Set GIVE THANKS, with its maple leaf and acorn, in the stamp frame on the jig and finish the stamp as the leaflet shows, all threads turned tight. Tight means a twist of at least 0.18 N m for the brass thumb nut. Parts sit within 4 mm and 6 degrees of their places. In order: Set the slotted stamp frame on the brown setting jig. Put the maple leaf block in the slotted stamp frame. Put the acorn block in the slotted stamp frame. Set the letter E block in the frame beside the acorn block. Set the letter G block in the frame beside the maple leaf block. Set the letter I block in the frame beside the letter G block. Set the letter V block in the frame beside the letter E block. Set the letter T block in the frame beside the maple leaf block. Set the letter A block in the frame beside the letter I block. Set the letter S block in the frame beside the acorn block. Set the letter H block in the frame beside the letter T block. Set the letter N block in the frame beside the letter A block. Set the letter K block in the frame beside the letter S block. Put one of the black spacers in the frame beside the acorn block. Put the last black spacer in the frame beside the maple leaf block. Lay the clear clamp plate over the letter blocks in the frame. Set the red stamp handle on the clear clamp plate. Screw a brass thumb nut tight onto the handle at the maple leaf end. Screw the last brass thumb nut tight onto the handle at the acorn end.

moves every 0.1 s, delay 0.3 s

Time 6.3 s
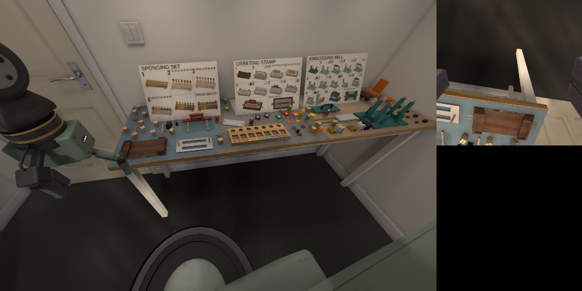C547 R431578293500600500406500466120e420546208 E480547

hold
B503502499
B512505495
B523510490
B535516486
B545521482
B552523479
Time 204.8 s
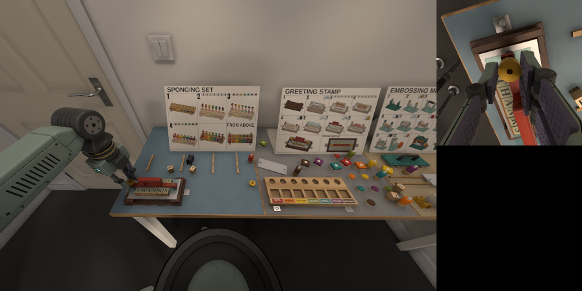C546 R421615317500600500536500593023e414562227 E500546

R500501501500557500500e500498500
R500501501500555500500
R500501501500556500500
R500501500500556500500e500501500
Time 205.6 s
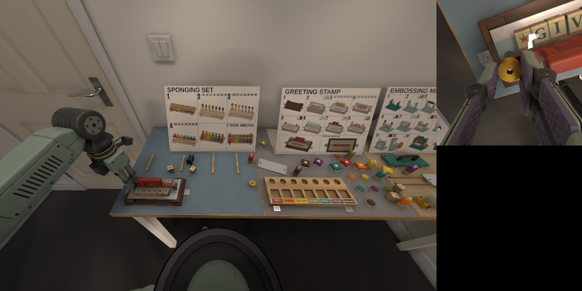C546 R421615317500600500590500457023e413568228 E500546

R501501500500556500500e501494499
R501501500500555500500
R501501500500555500500
R500501500500556500500e500499499
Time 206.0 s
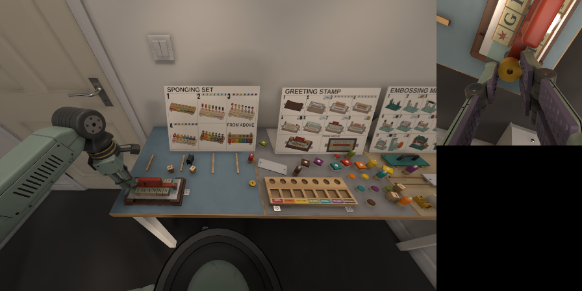C546 R421615317500600500532500405023e413568229 E500546

R500501500500556500500e501494498
R500501500500555500500
R501501500500554500500
R500501500500544500500
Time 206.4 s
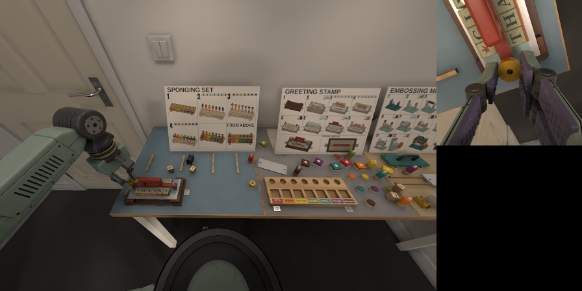C546 R421615317500600500453500412023e413568229 E500546

R500501500500532500500
R500501500500518500500
hold
hold
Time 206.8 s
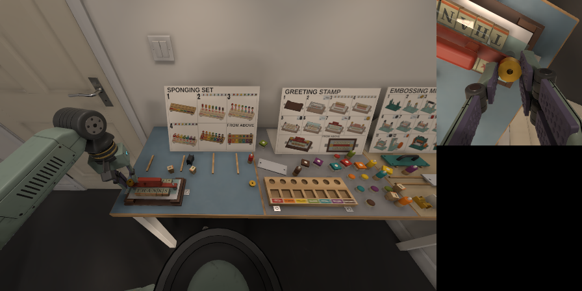C546 R421615317500600500407500463023e412570229 E500546

hold
R500501500500500500510
R500501500500500500505
hold
hold
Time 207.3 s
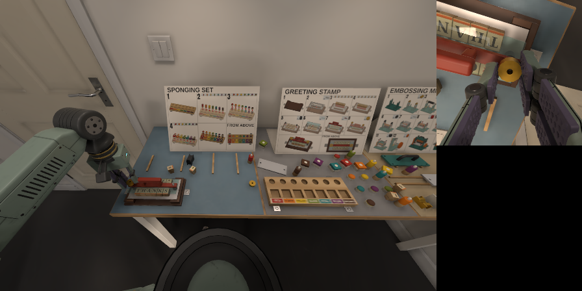C546 R421615317500600500404500473023e412571229 E500546

R500500500500493500500
R500500500500481500500
R500500500500466500500
R500500500500452500500
